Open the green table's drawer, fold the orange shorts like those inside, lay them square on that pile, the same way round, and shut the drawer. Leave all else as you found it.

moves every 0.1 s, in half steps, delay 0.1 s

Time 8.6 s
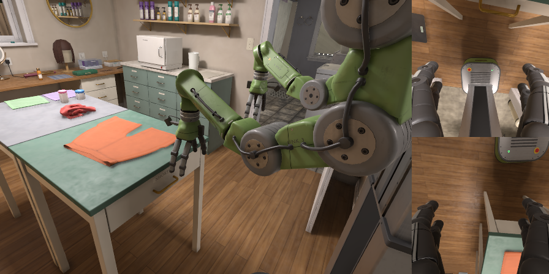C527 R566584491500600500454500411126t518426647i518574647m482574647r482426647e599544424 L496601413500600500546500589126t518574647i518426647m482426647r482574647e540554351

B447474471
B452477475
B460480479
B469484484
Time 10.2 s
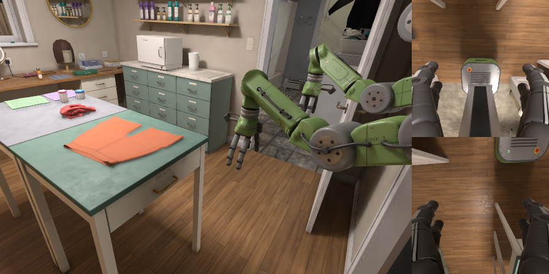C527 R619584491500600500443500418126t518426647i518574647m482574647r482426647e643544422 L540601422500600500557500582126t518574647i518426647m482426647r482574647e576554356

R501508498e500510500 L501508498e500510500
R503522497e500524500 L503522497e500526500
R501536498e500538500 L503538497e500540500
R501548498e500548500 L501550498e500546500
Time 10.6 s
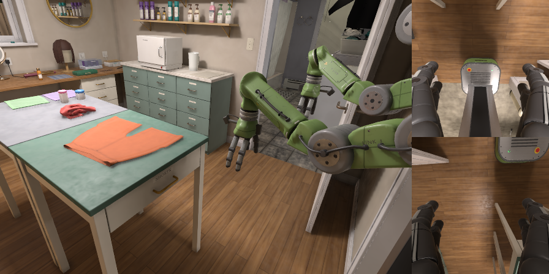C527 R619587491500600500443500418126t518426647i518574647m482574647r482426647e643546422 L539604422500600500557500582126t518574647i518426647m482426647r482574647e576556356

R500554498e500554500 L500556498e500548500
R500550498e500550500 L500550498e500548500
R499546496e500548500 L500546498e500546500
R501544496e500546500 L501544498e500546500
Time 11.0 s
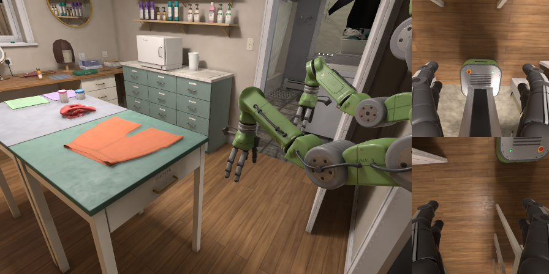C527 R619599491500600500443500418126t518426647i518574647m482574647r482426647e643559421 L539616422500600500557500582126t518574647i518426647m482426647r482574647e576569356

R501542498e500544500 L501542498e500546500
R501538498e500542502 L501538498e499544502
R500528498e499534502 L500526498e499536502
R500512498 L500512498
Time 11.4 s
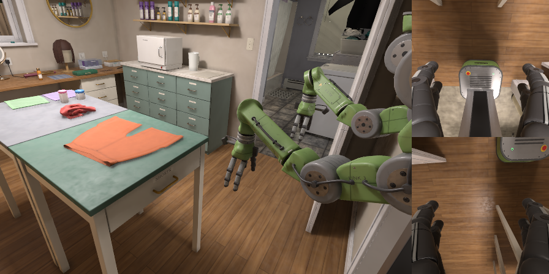C527 R619608491500600500443500418126t518426647i518574647m482574647r482426647e643566421 L539624422500600500557500582126t518574647i518426647m482426647r482574647e576576356

hold
hold
hold
hold
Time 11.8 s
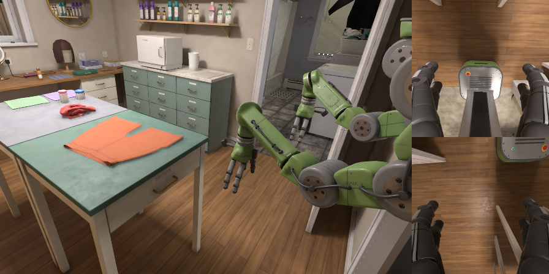C527 R618609491500600500443500418126t518426647i518574647m482574647r482426647e643568422 L539626422500600500557500582126t518574647i518426647m482426647r482574647e576578356

L494502500499504504500t500498500i500502500m500502500r500498500
L487504499499510511500t500492500i500508500m500508500r500492500
L484504500497514513500t500488500i500512500m500512500r500488500
L484506500498514515500t500489500i500511500m500511500r500489500
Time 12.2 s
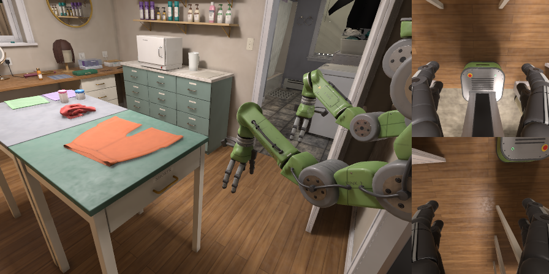C527 R618609491500600500443500418126t518426647i518574647m482574647r482426647e643568422 L538626422496600499560503580126t518571647i518429647m482429647r482571647e576579356

L482506501498516517500t500492500i500511500m500511500r500489500
L480506501498516517500t500494500i500511500m500511500r500489500
L475508500498518517500t500495500i500511500m500511500r500489500
L475508500497520519500t500495500i500511500m500511500r500489500
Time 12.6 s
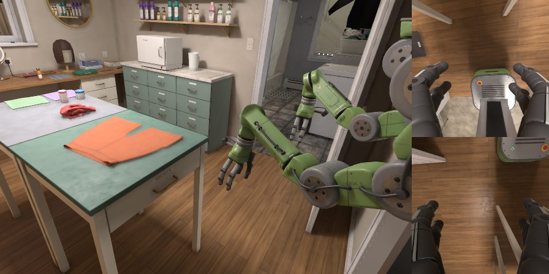C527 R619609491500600500443500418126t518426647i518574647m482574647r482426647e643568422 L533628423485599498567512573099t518558647i518444647m482444647r482556647e577579356

L475508500497520521500t500493500i500511500m500511500r500489500
L473508501497520521500t500492500i500511500m500511500r500489500
L471510501498522523500t500491500i500512500m500512500r500488500
L471510501496522524500t500491500i500512500m500512500r500488500
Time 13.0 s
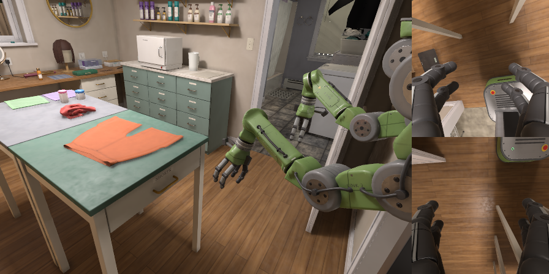C527 R619609491500600500443500418126t518426647i518574647m482574647r482426647e643568422 L527630424471596499575524562078t518550647i518457647m482457647r482543647e579581355

L471510501496522524500t500491500i500512500m500512500r500488500
L469510501496524524500t500492500i500505500m500505500r500495500
L469512500496524526500t500489500i500505500m500505500r500495500
L469510500498524525500i500501500m500501500r500499500
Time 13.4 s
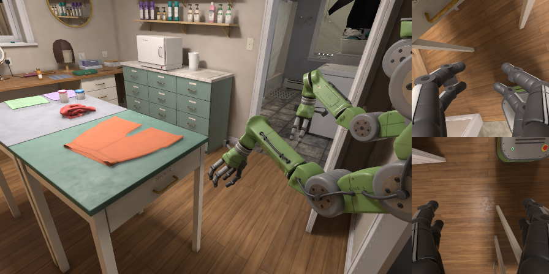C527 R619609491500600500443500418126t518426647i518574647m482574647r482426647e643568422 L520632424455589502579539547054t518539647i518469647m482469647r482531647e580583353

L467510500498524525500t500492498i500515496m500515496r500485496
L467512500496524526500t500498500i500502500m500502500r500498500
L467512500496524526500t500495499i500506499m500506499r500494499
L467512500496526526500t500498500i500494501m500494501r500506501
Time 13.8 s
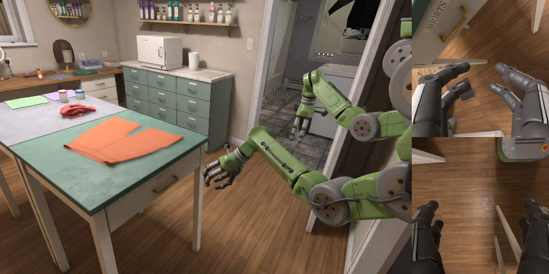C527 R619609491500600500443500418126t518426647i518574647m482574647r482426647e643568422 L512634425440579509577555532036t518530646i518478645m482478645r482522645e582586349

L467510500496526526500
L469512500496524526500t500500501
L469512500496524526500
L469512500496524526500
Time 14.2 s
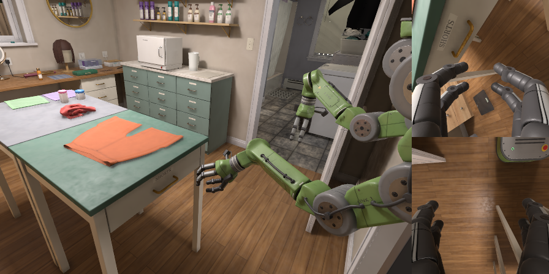C527 R619609491500600500443500418126t518426647i518574647m482574647r482426647e643568422 L505637426429568519570570516039t518528646i518473646m482473646r482527646e584589345

L469510500498524523500
L469510500498522523500
L471510499498522523500
L471510499497522521500
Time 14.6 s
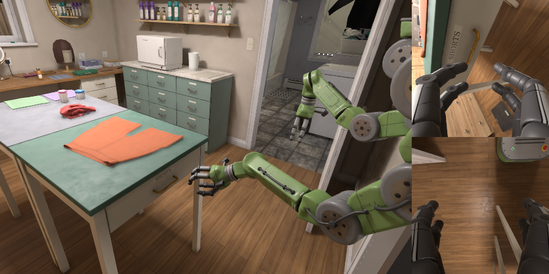C527 R619609491500600500443500418126t518426647i518574647m482574647r482426647e643568422 L498639427422555530558581502040t518528647i518472646m482472646r482528646e584591342

L473510499497520521500
L473508499497520521500
L475508498497520519500
L477508500496518517500
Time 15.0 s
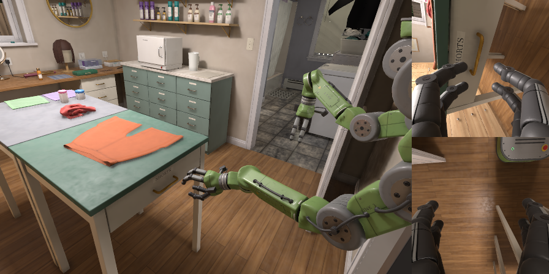C527 R618609491500600500443500418126t518426647i518574647m482574647r482426647e643568422 L491641427420542542543590491040t518528647i518472646m482472646r482528646e584593340

L477506500498516517500
L479506499498514515500
L481504499498512515500
L485504500499512513500
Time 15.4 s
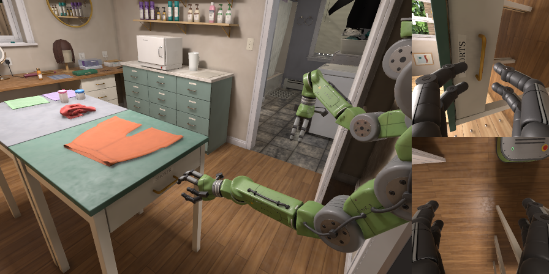C527 R618609491500600500443500418126t518426647i518574647m482574647r482426647e643568422 L486643428420535549532594485040t518528647i518472646m482472646r482528646e582594341

L491502498
hold
L501498498500500500500
hold
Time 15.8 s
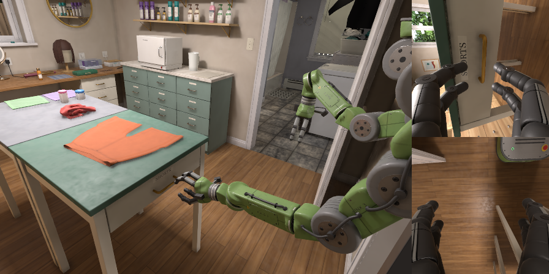C527 R618609491500600500443500418126t518426647i518574647m482574647r482426647e643568422 L484643428421531554526595483040t518528647i518472646m482472646r482528646e581595341

hold
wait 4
L501496498
hold
hold
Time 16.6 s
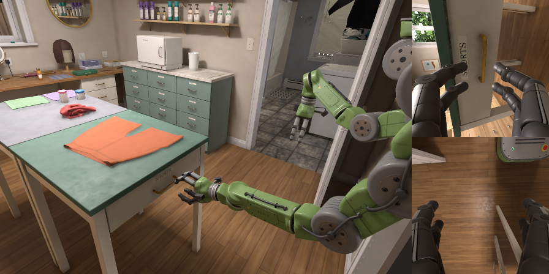C527 R618609491500600500443500418126t518426647i518574647m482574647r482426647e643568422 L484643428421531554526595483040t518528647i518472646m482472646r482528646e581595341

hold
L498500500
L495502503
L493504504
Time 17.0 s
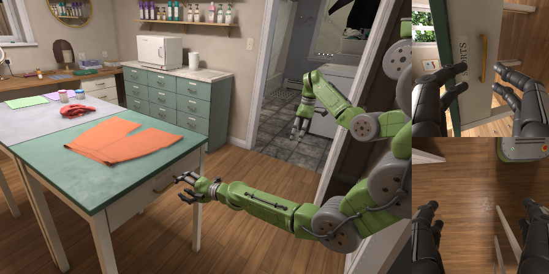C527 R619609491500600500443500418126t518426647i518574647m482574647r482426647e643568422 L484643428421531554526595483040t518528647i518472646m482472646r482528646e581595341

L493504504
L493504504
L491502504
L493504504
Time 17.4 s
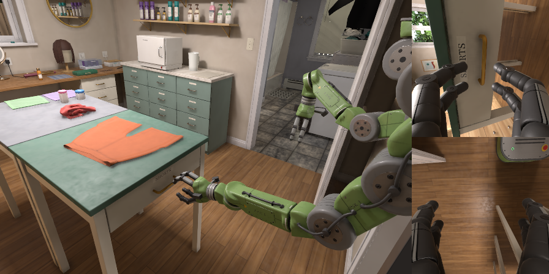C527 R618609491500600500443500418126t518426647i518574647m482574647r482426647e643568422 L482644429421531554526595483040t518528647i518472646m482472646r482528646e579595343

L493502504
L493504504
L491504504
L493504504
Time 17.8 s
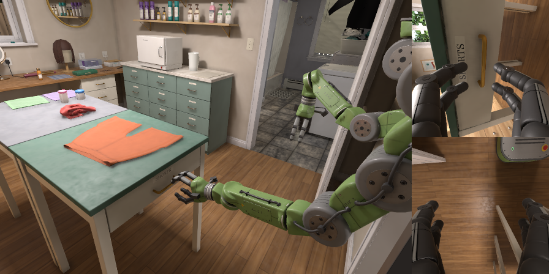C527 R618609491500600500443500418126t518426647i518574647m482574647r482426647e643568422 L480645431421531554525595483040t518528647i518472646m482472646r482528646e578595345

L493504504
L493504504
L491502504
L493504504
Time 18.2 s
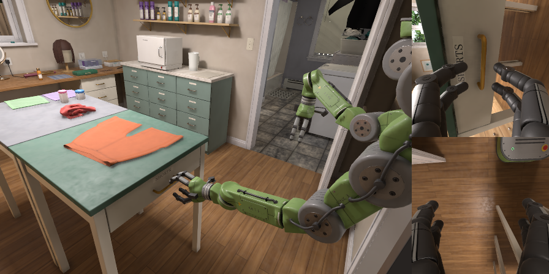C527 R618609491500600500443500418126t518426647i518574647m482574647r482426647e643568422 L478646432421531554526595483040t518528647i518472646m482472646r482528646e576594347

L493504504
L493506504
L491502504
L491504504
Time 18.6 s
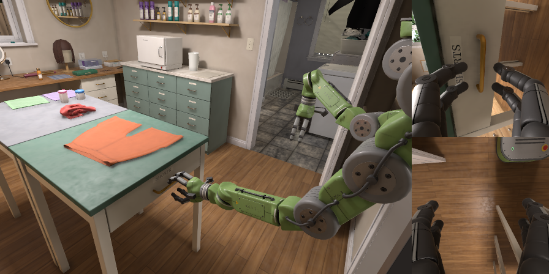C527 R618609491500600500443500418126t518426647i518574647m482574647r482426647e643568422 L476648433421531553526595483040t518528647i518472646m482472646r482528646e573594349

L493504504
L493504504
L493504504e490502509
L491502504
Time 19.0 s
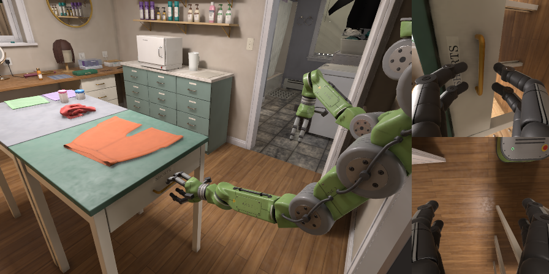C527 R618609491500600500443500418126t518426647i518574647m482574647r482426647e643568422 L474649434421531554526595483040t518528647i518472646m482472646r482528646e571593351

L492504502
L491502504
L493504504
L493504504
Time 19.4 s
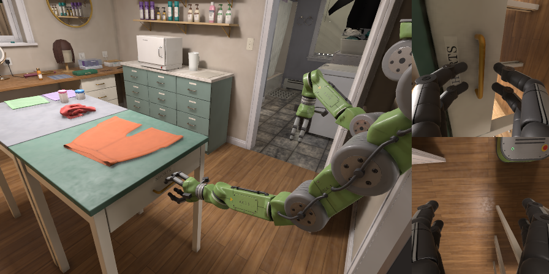C527 R618609491500600500443500418126t518426647i518574647m482574647r482426647e643569422 L472650435421531554526595483040t518528647i518472646m482472646r482528646e569593353

L493504504
L491502504
L492504502
L491502504
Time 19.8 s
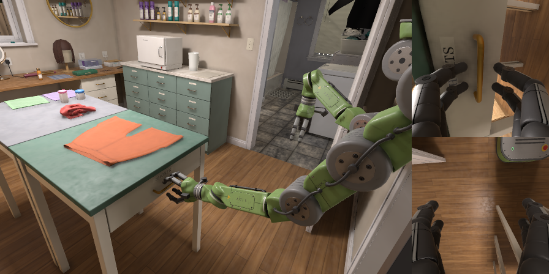C527 R618609491500600500443500418126t518426647i518574647m482574647r482426647e643569422 L471651437421531554526595483040t518528647i518472646m482472646r482528646e566591355

L493504504
L495500503
hold
hold
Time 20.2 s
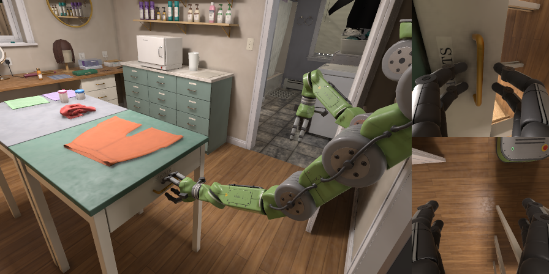C527 R618609491500600500443500418126t518426647i518574647m482574647r482426647e643569422 L469651438421531554526595483040t518528647i518472646m482472646r482528646e564590358

hold
Lt500495500i500504501m500504501r500496501
Lt500494500
Lt500494499i500504500m500504500r500496500
Lt500494500i500506500m500506500r500494500
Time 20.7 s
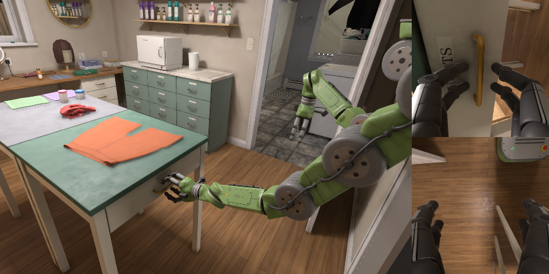C527 R619609491500600500443500418126t518426647i518574647m482574647r482426647e643569422 L469651438421531554526595483032t518523647i518475647m482475647r482525647e564590358

Lt500495500i500506500m500506500r500494500
Lt500495500
Lt500495500i500506500m500506500r500494500
Lt500495500i500506500m500506500r500494500
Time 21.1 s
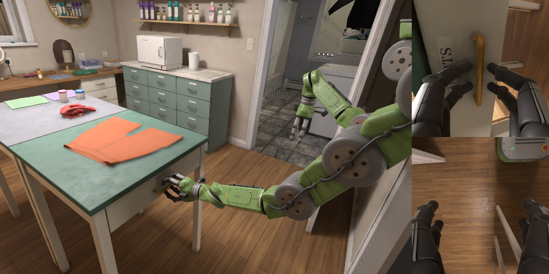C527 R618609491500600500443500418126t518426647i518574647m482574647r482426647e643569422 L469651438421531554526595483020t518517647i518481647m482481647r482519647e564590358

Lt500495500i500506500m500506500r500494500
Lt500495500i500506500m500506500r500494500
Lt500495500i500506500m500506500r500494500
Lt500495500i500506500m500506500r500494500
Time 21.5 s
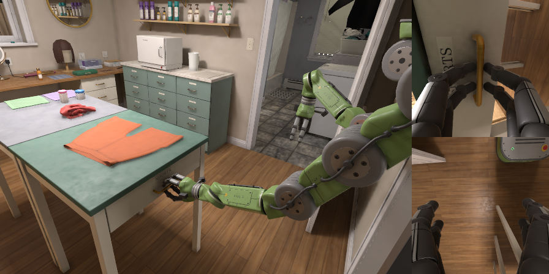C527 R618609491500600500443500418126t518426647i518574647m482574647r482426647e643569422 L469651438421531554526595483007t518511647i518487647m482487647r482513647e564590358

Lt500495500i500506500m500506500r500494500
Lt500499499i500502499m500502499r500496499
Lt500490495i500515492m500515492r500486493
Lt500479487i500531480m500530480r500471481
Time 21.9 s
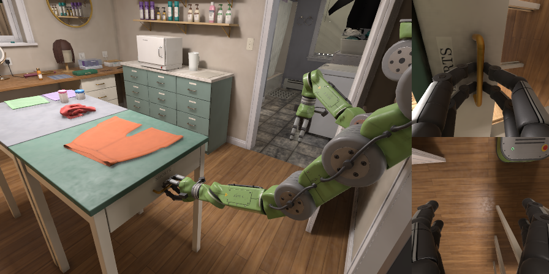C527 R618609491500600500443500418126t518426647i518574647m482574647r482426647e643569422 L469651438421531554526595483001t518508647i518491647m482491647r482508647e564590358

Lt500470479i500541468m500541468r500460468
Lt500471480i500538471m500538471r500463471
Lt500473482i500535473r500464472
L509496494
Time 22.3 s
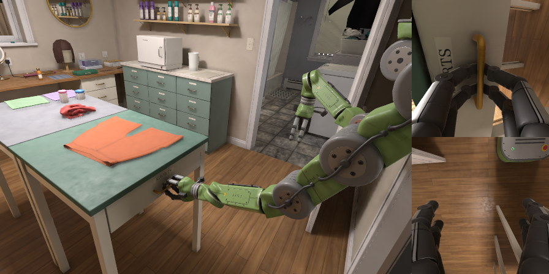C527 R618609491500600500443500418126t518426647i518574647m482574647r482426647e644569421 L468652438421531553526595482000t518505645i518497644m482497644r482504645e563589358

hold
Lr500463471
Lt500472481i500536472
L509498494m500537472
L512498491r500462470
L516498488
L519498487
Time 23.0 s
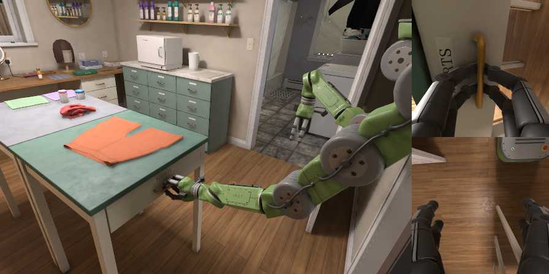C527 R618609491500600500443500418126t518426647i518574647m482574647r482426647e644569421 L468652438421531553526595483000t518506645i518496644m482497644r482504645e564589358

L521498484
L521498484
L521498484
L519498487
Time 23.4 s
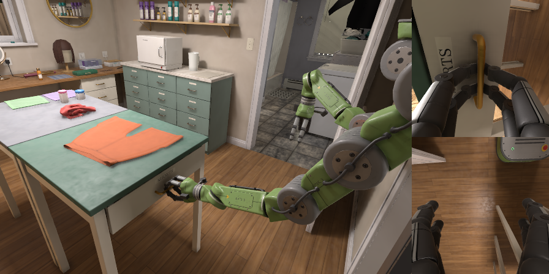C527 R618609491500600500443500418126t518426647i518574647m482574647r482426647e644569421 L471652436421531553526595483000t518506645i518496644m482497644r482503645e567592355

L519498487
L519498485
L521498484
L521498484
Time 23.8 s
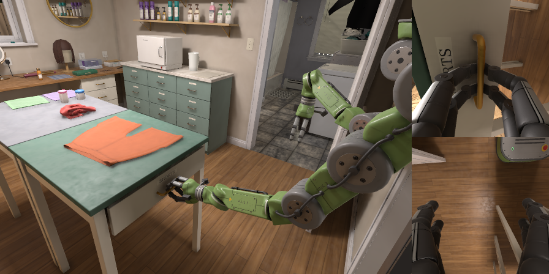C527 R618609491500600500443500418126t518426647i518574647m482574647r482426647e644569421 L472652435421531554526595483000t518506645i518496644m482497644r482503644e568592354

L521498484r500464471
L519498487
L519498487
L519498485
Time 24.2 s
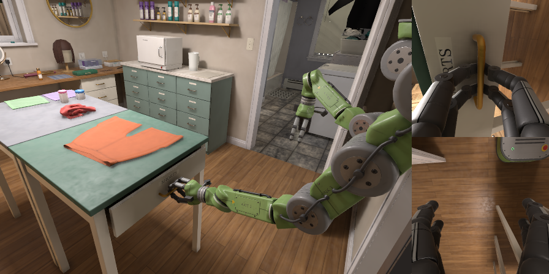C527 R618609491500600500443500418126t518426647i518574647m482574647r482426647e644569421 L475652434421531554526595483000t518506645i518496644m482497644r482503645e571594351

L519498485
L519498487
L521498484
L521498484
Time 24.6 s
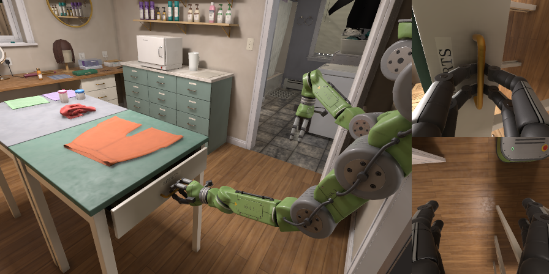C527 R618609491500600500443500418126t518426647i518574647m482574647r482426647e644569421 L477652432421531554526595483000t518505645i518496644m482497644r482503644e573595349

L521498486
L519498487
L519496487
L521498484
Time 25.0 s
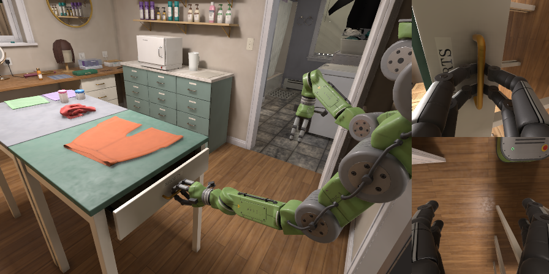C527 R618609491500600500443500418126t518426647i518574647m482574647r482426647e644569421 L479652431422531554526595483000t518506645i518496644m482497644r482503645e575595347

L521498484
L519498487
L519498487
L519496487
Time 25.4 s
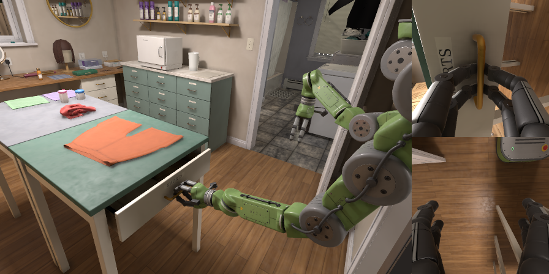C527 R618609491500600500443500418126t518426647i518574647m482574647r482426647e644569421 L481652429422531554526595483000t518505645i518496644m482497644r482503644e577596345

L521498484
L521498484
L521496486
L519498487
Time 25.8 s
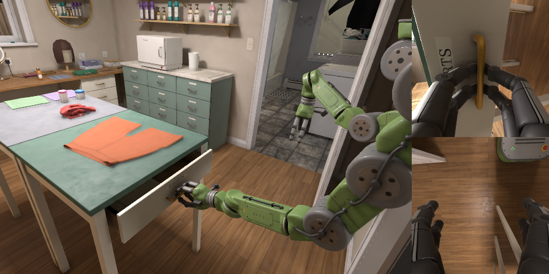C527 R618609491500600500443500418126t518426647i518574647m482574647r482426647e644569421 L483652428422531554526595483000t518506645i518496644m482497644r482503645e579597343

L519498487
L519498485
L521496484
L521496484
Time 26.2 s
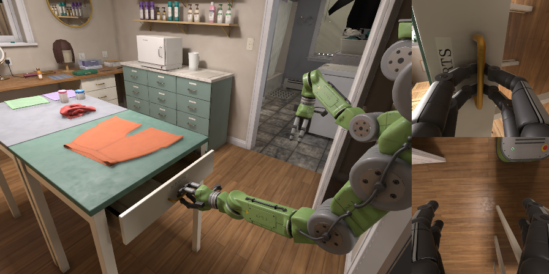C527 R618609491500600500443500418126t518426647i518574647m482574647r482426647e644569421 L485652427422531554526595483000t518506645i518496644m482497644r482503645e581597342

L519498487
L519498487
L521498484
L521496484
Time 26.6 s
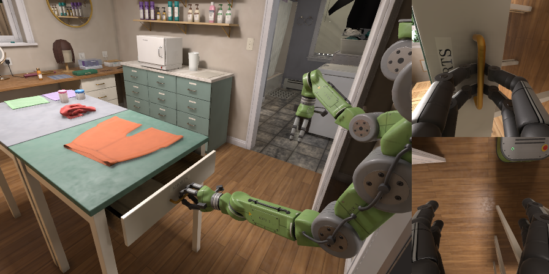C527 R618609491500600500443500418126t518426647i518574647m482574647r482426647e644569421 L487652425421531554526595483000t518506645i518496644m482497644r482503645e582598340

L521496486
L519498487
L519498487
L521496484
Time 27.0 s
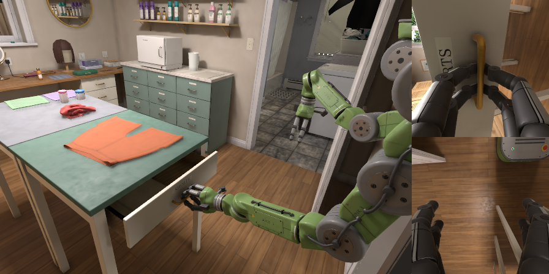C527 R618609491500600500443500418126t518426647i518574647m482574647r482426647e644569421 L489652424422531554526595483000t518505645i518496644m482497644r482503645e584598338

L521496484
L519498487
L519498487
L521496484
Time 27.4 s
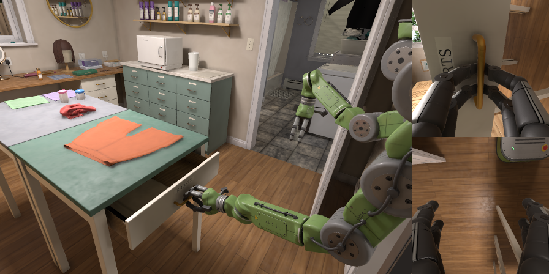C527 R618609491500600500443500418126t518426647i518574647m482574647r482426647e643569421 L491652422422531554526595483000t518506645i518496644m482497644r482503645e586598336

L521496484
L519498487
L519498487
L521496484
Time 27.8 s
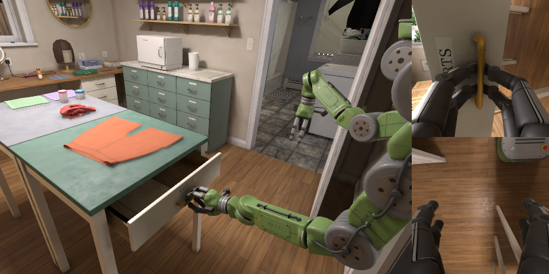C527 R618609491500600500443500418126t518426647i518574647m482574647r482426647e643569421 L493652421421531554526595483000t518506645i518496644m482497644r482503645e588598334

L521496484
L521498486
L519498487
L519498485
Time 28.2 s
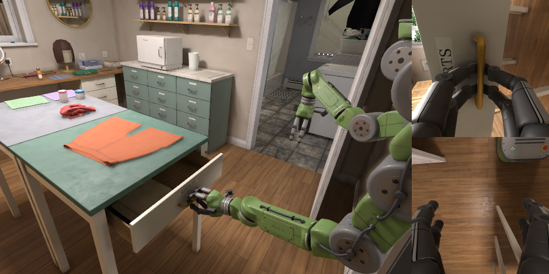C527 R618609491500600500443500418126t518426647i518574647m482574647r482426647e643569421 L495652419421531554526595483000t518506645i518496644m482497644r482503645e590598332

L521496484
L521496484
L521498486
L519498487
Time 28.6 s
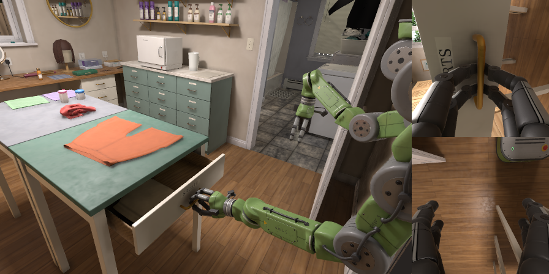C527 R618609491500600500443500418126t518426647i518574647m482574647r482426647e643569422 L497652418422531554526595482000t518506645i518496644m482497644r482503645e591598330

L519496485
L521496484
L521498486
L519498487
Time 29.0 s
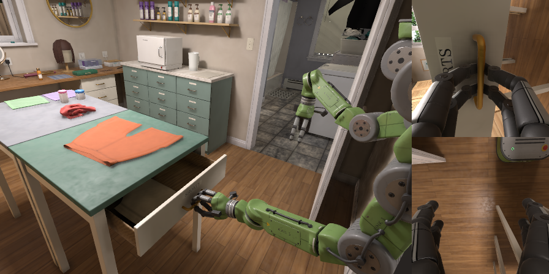C527 R618609491500600500443500418126t518426647i518574647m482574647r482426647e643569422 L499652417422531554526595483000t518506645i518496644m482497644r482503645e592598329

L521496484
L521496484
L521498486
L519498487
